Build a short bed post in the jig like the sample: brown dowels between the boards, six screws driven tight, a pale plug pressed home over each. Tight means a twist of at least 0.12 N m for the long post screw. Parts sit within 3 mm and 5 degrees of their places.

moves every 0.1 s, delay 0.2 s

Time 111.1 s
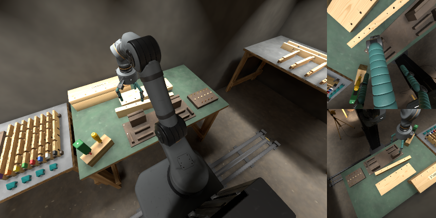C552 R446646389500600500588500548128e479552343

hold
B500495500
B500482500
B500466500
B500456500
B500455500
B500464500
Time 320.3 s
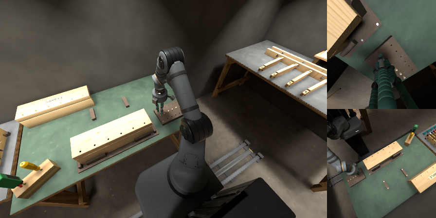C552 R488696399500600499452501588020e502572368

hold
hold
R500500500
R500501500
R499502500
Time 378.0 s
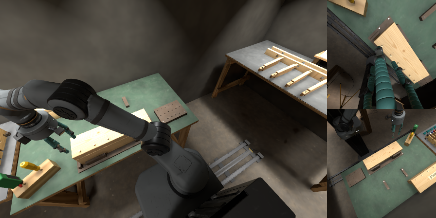C552 R376646311500600500452500588069e434564306

done
